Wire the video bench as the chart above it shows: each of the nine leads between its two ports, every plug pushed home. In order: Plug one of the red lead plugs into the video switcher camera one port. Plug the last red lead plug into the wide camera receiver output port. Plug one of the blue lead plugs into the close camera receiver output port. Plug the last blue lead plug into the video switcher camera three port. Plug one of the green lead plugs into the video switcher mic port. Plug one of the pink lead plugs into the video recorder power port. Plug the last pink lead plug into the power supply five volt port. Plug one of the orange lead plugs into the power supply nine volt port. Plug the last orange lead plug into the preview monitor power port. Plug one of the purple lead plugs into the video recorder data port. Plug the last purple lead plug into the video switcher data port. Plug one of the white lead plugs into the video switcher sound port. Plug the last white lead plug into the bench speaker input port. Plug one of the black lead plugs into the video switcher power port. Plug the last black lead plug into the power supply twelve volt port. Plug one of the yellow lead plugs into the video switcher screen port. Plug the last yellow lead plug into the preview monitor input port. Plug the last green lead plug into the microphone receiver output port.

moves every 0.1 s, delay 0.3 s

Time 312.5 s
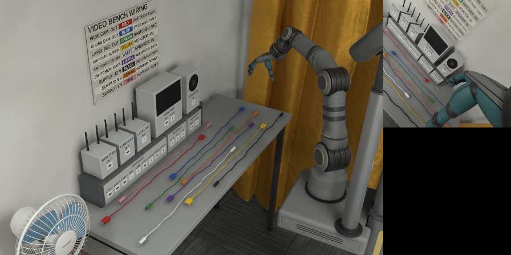C531 R571697681500600500413500549081t513490603i518589604m503589605e618662597

hold
R499497500
R499490500e500491500
R500481500e500482500
R500473501e500475501
R500470501e500474501
R499471501e500474501
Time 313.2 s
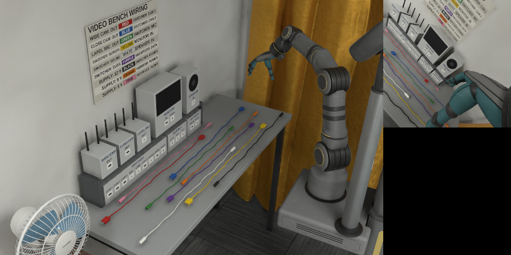C531 R571695681500600500413500549081t513490603i518589604m503589605e618662597

R500475500e500474500
R500483500e500476499
hold
hold
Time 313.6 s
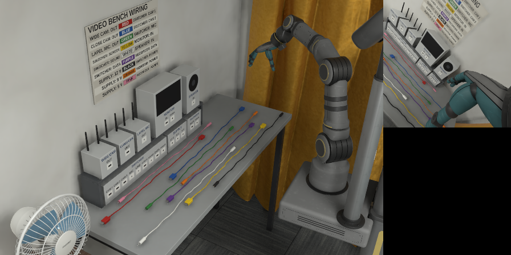C531 R571685681500600500413500549081t513490603i518589604m503589605e618653597

hold
hold
hold
hold
B505496499
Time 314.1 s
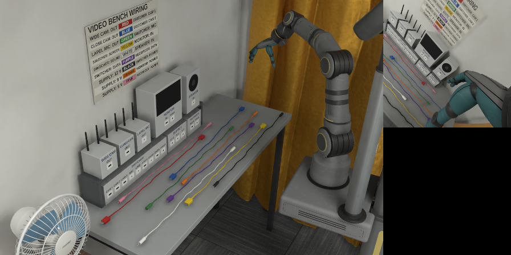C531 R571682681500600500413500549081t513490603i518589604m503589605e618647597

B514488497
B524479495
B533471494
B540464493
B545460491
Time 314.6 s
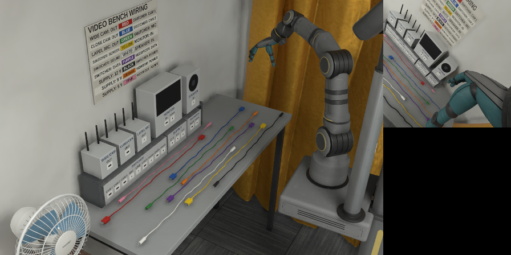C531 R571681683500600500413500549081t513490603i518589604m503589605e617647600

B547459491
B546460491
B542462492
B537467493
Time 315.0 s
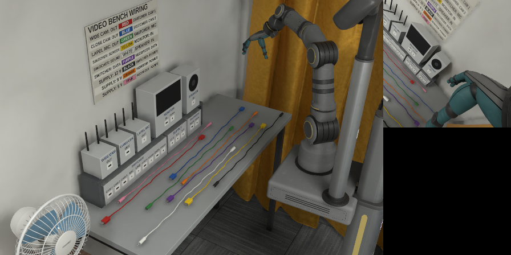C531 R566681706500600500414500551081t513490603i518589604m503589605e610647621

B529474494
B519483496
B509493498
hold
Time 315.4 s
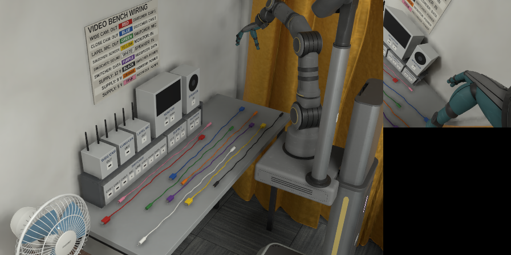C531 R561682731500600500415500553081t513490603i518589604m503589605e604647644

hold
hold
hold
hold
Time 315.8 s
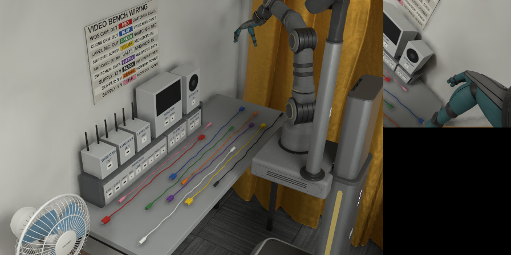C531 R560682738500600500416500554081t513490603i518589604m503589605e602647651

hold
hold
Ri498500500m500490501
Ri497500500m500464490
Ri496500500m501451469
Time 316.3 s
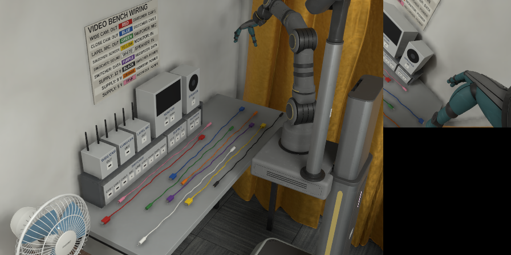C531 R560681737500600500416500554081t513490603i518589604m503589605e602647651

Ri497500500m502464462
Rm501484472
hold
Rm500498494
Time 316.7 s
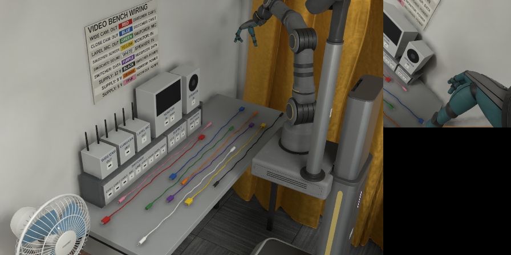C531 R560681737500600500416500554068t513490603i515589604m504553594e602647651

Rm500499496
R499501501
R497507503500501499500
R494520507501503498500
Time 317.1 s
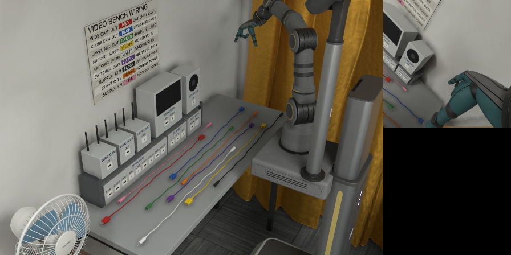C531 R560681737500600500416500554061t513489603i513589604m505537565e602647651

R489536510503505496500
R485552512505506494500
R482566511507506492500e489502503
R480577507510505490500e485502503
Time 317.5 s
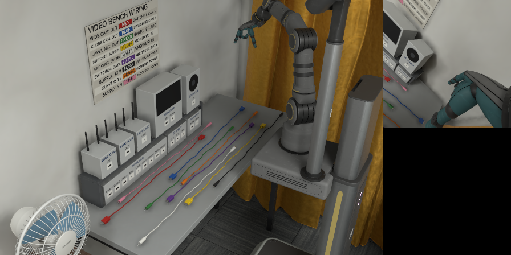C531 R559684738501600500416501555061t513489603i513589604m505536563e601647651

R479584500513503489500e483503502
R480585491516500489500e482503500
R481581482518496490500e482503499
R483573473518492492500e481503497
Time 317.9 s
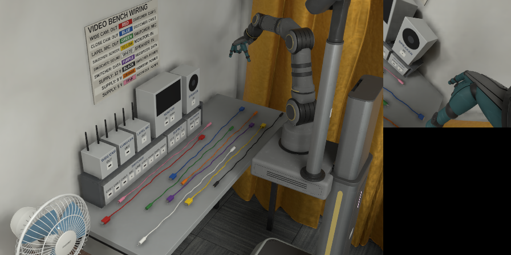C531 R554705742510599507420504561060t513489603i513589604m505536563e598647652

R485563466518489495500
R487552462516487497500
R489541461514486499500e485502494
R492530465510488500500e487502494
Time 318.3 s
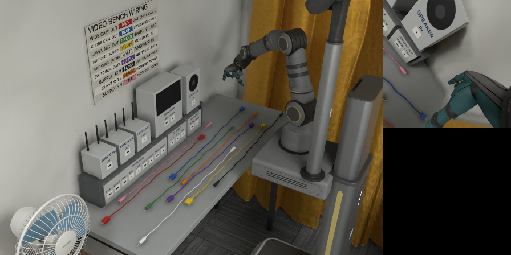C531 R547734738521594527419502559060t513489603i513589604m505536563e592649653

R494520472507490501500e490502494
R497512482504493501500e494501496
Re497501498
hold
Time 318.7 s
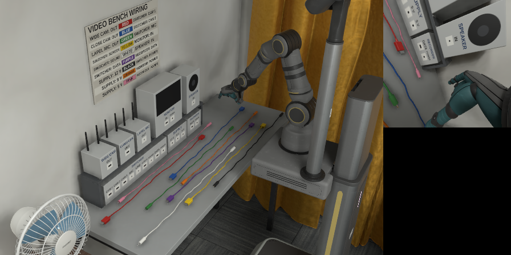C531 R543749725518587546411494545060t513489603i513589604m505536563e586649651

hold
hold
hold
hold
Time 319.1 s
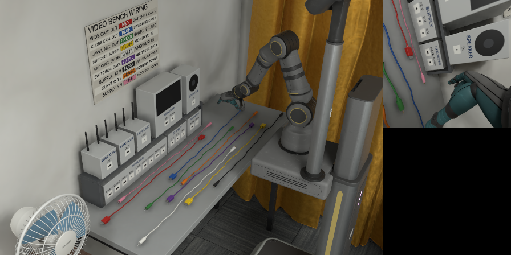C531 R542752721514585550408492539060t513489603i513589604m505536563e585650650

R500499501
hold
hold
R500500501
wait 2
R495503503t500505501i500495501
R490507507t500511501i500490501
R480514513t500512501i500488501
R472520518t500512500i500487500
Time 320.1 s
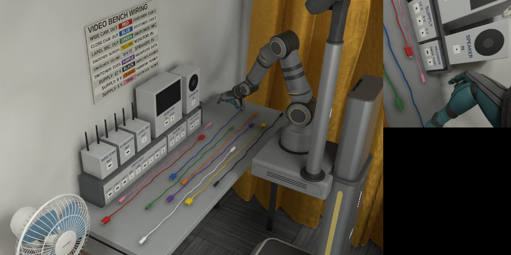C531 R542752721514586550408492539060t513490603i513589604m505536563e585650650

R465527522t500512500i500487500
R463532523t500512500i500488500
R468534519500500500500t500512500i500488500
R476532514t500510500i500489500
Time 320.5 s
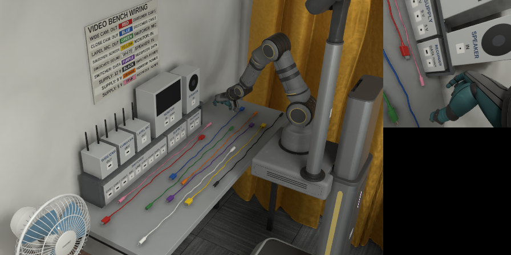C531 R535757726514586550408492539038t513504605i513573605m505536563e578654653

R486524508t500508500i500495500
R493516504t500499500
R498508502t500503499i500494499m500501499
Rt500502500i500498500m500501500
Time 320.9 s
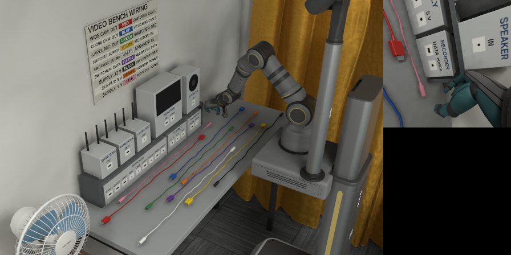C531 R524769732515586550409493540017t513518605i513558605m505536563e566665660

Rt500503500i500498500
Rt500507499i500495499m500500499
Rt500501500i499500500m501500500
R500501500
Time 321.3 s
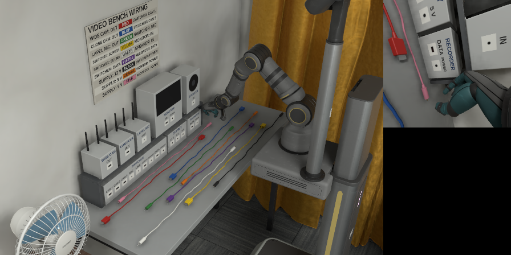C531 R523772733514586550408492540013t513520604i513555605m505537562e563668662

R499504500t500499501i500503501m500500501
R498508501i500501500
R496515501
R495522501500499500500t500501500
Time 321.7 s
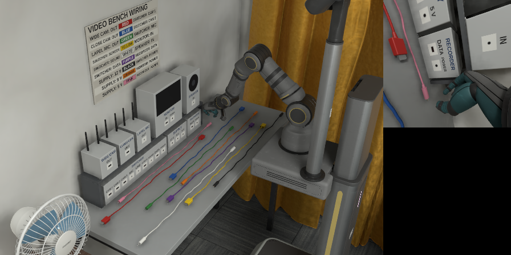C531 R523772733514586550408492540011t513523604i513555605m506537562e563668662

R494524501
R495524501500499500500
R496519501
R498515500
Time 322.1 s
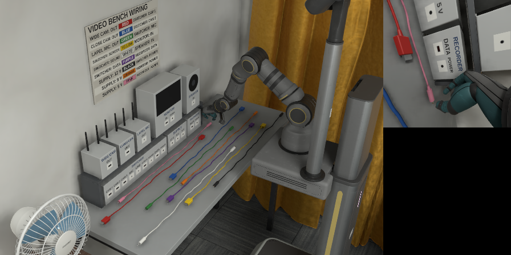C531 R522778733514586550408493539010t513523605i513555605m505537563e561672663

R500510500
R500507500
hold
hold
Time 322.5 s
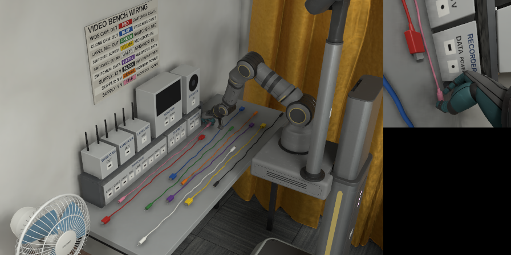C531 R521785733514585550408493538010t513523605i513555605m505537563e557678665

hold
Rt502503500i500498500
Rt502506500i500496500
hold
Rt502506500i500496500
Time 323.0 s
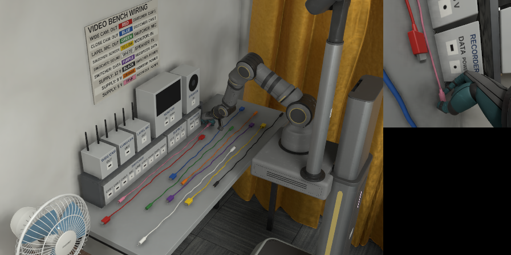C531 R521785733514585550408493538010t511524605i513555605m505537563e557679665

Rt503506500i500496500
Rt503507500i500495500
Rt503505499i500497499
Rt504509497i501493497m500500498
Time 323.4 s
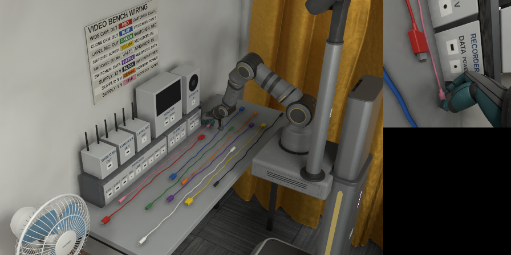C531 R521785733514585550408493539004t510528605i513551605m505537563e557679665

Rt504513495i502489496m500500497
Rt505514495i502489496
Ri502489496m500500497
hold
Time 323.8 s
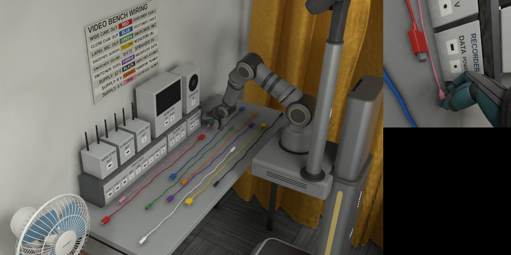C531 R521785733514585550408493539002t509529605i513549605m505537562e557679666

Rm500500497
hold
hold
Rm500500498
hold
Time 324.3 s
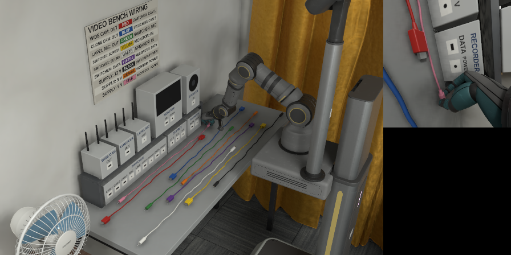C531 R521785733514585550408492538001t510530604i514549605m505537557e557679666

hold
R500499500m500500498
R501496501
R504492506
R508488514500501500500t503510497i501493497m500501498
R516489526500502500500t502507499i500496499m500501499
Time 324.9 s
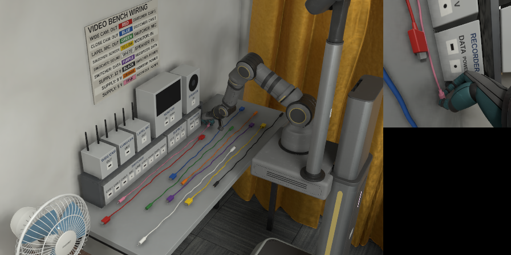C531 R521785733514585550408492538001t510530604i514549605m505537555e557679666

R522491538500503500500m500500501
R528493547500504500500t502506498
R531495551500504500500i501493498m500499502
R533497552500504500500
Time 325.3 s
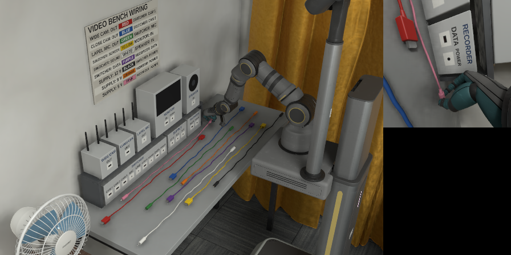C531 R524782739515585550409492540002t511530605i513550605m505538553e560677668

R533498552500504500500
R533499552500505500500
R533500552500505500500
R532501552500505501500
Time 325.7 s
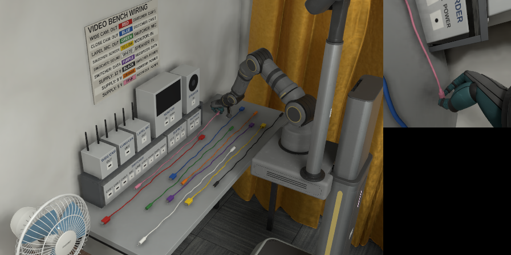C531 R535781756517586549411493544001t511529604i513550605m505537555e568678678

R532502552500504501500t500507498
R531504550500504500500t500508498i501492498
R529505546501504500500t501510497i502491497m500501499
R523507536t502511497i502490497
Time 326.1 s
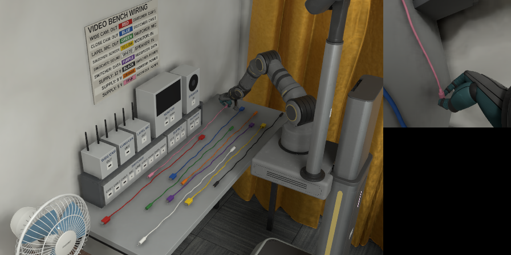C531 R546781775520586547413493549001t511529604i513550605m505537555e578684689

R516508524501502501500t502512496i502489496m500501498
R508508513t502513496i501488496
R503507505t502511497i501490496
Rt503507498i501493498
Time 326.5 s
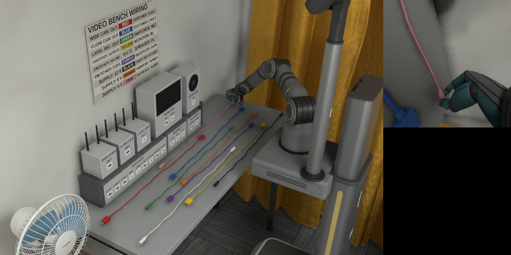C531 R556783790522586547415493553001t510530604i514550605m505538554e591695697

Rt503506498i501495498m500499501
hold
Rm500499502
hold
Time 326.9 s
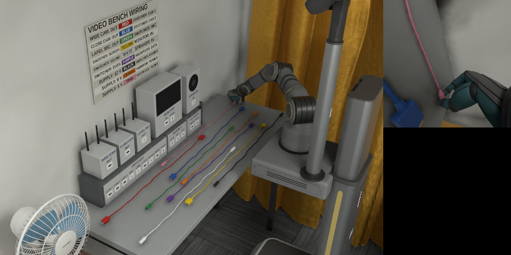C531 R557785792522586547416492554002t510530605i514549605m505538553e595700699

hold
hold
hold
R500500499
hold
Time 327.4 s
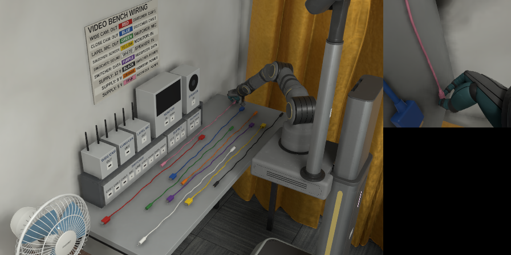C531 R557785792522585547416492553001t511530604i514550605m506537555e595700699

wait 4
R499499500t500503499i500497499
Rt500501500i500499500
R499498500t500499500i500501500
R500496499t500498500i500502500
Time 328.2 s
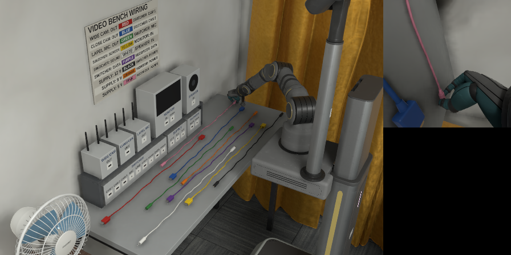C531 R557785792522585547416492553001t511530604i513550605m506537555e594700699

R500491499t501500500i500500499
R500485499t501500500i500501500
R502479499t501495500i499504500m500499502
R506475497t501495500m500498503
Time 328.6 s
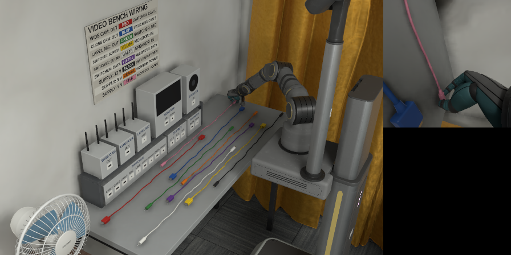C531 R557784792522585547416492553004t510528604i513552605m506537555e594700698

R510475494m500498503
R513478491t501498500m500500502
R514484490t501499500i500501500m500500502
R512489492m500500502
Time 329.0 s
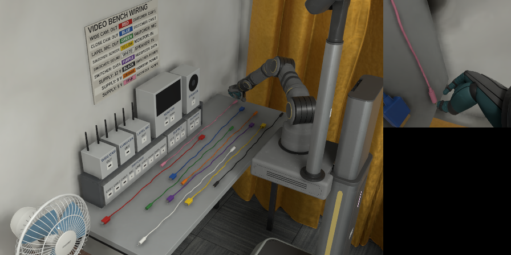C531 R558777791522585547416492553009t511524604i513555605m506535557e596694698

R508494495m500500502
hold
Rm500501501
hold
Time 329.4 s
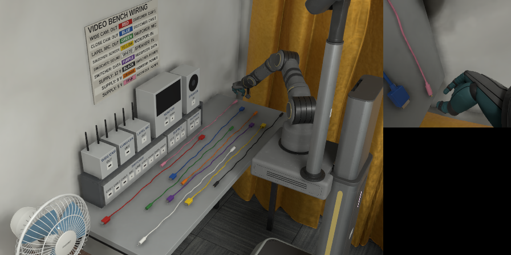C531 R563772788522585547416492553010t512523604i513556605m506535560e599686695

Rm500501501
hold
Rt501499500i500502501
Rt500492501i499510502
Rt500481501i499521501m500500501
Rt500472500i500527499
Rt500475498i501522497
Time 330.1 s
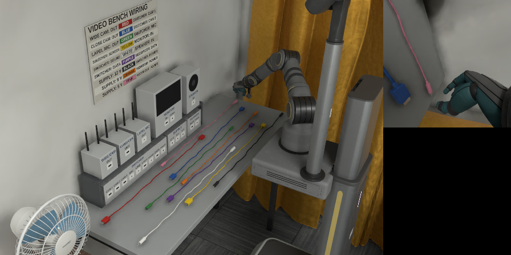C531 R564772788522585547416492553011t512523604i513557605m506536561e600685695

Rm500501500
hold
hold
hold
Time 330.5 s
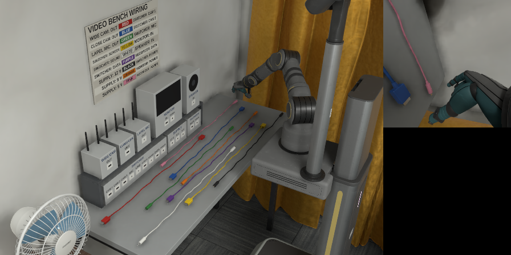C531 R564772788522585547416492553052t512496605i512585605m506536562e600685695

R498497495499500500500t500501500i500499500
R496494488497500501500t500505502i500495502m500500499
R493489478494500503500t500505501i500499501m499500500
R491485468491500505500t501508499i500495501
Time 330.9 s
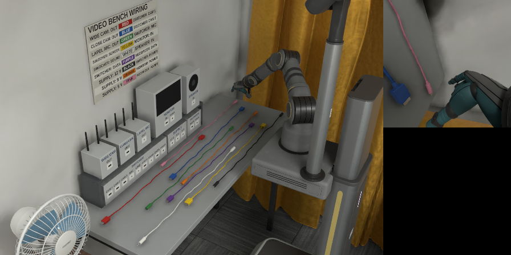C531 R564772788522586547416492553060t512490603i513589604m506537562e600685695

R488481459488499507500t501510494i500490495m500500501
R485479452486499508500t500509493i500489491
R484479448484499508500t500505495i500492488
R483482445484499508500t497498492i500492489
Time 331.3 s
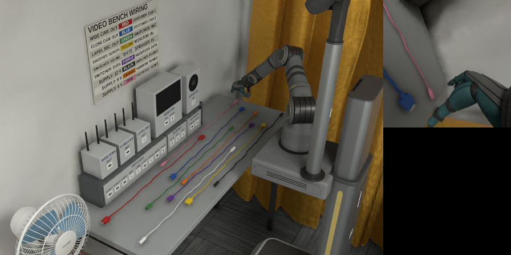C531 R561768779518590540416492554051t512496604i513583606m505537562e602680693

R483488444483499509500i501490494
R483493443483499509500i501490497
R482496443483499509500t488489492i501493500
R482498443483499509500i501495500
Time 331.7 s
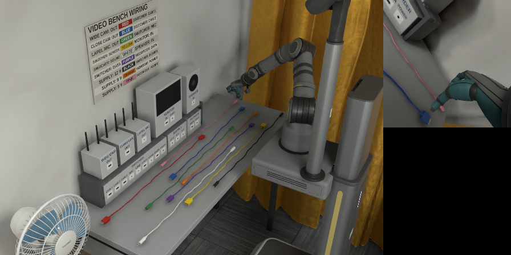C531 R555761760509597524416494555025t523515604i513568593m505537562e611671687

R482500443483499509500t498497489i501495500
R483500443482499510500t500507492i500497500
R482500442482499510500t501511495
R482500443483499510500t501510497
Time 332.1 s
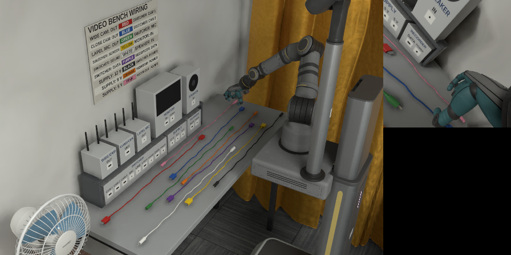C531 R549760740498600505416496555028t513507597i514559592m505537562e618668683

R482502443483499509500t500504499
R483503443483499509500t500502500
R483506444483499509500t500503500
R483509444484499509500t501504500
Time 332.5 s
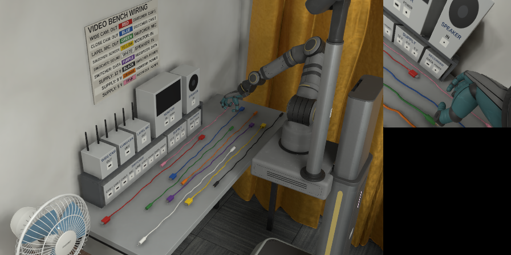C531 R542760719486598485416497555017t514518590i514557592m505537562e624668681

R483514445484499509500t500501499i500498499
R483517446485499508500t500503499i501495499m500500498
R485517450486499508500t500499500i500499500m500499500
R486515456488499507500t500503500i500498500m500500499
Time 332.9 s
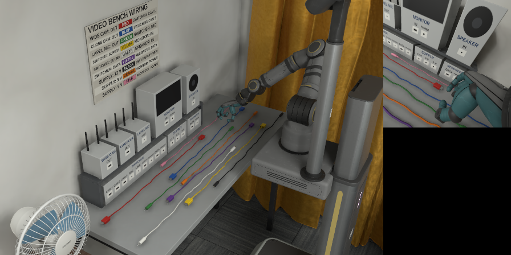C531 R536762698476591466416499554013t514521590i514557592m505537562e628672683

R490511467491500505500t500501501i499503501m500500501
R493507478494500503500
R496504489i500502500
R498502496
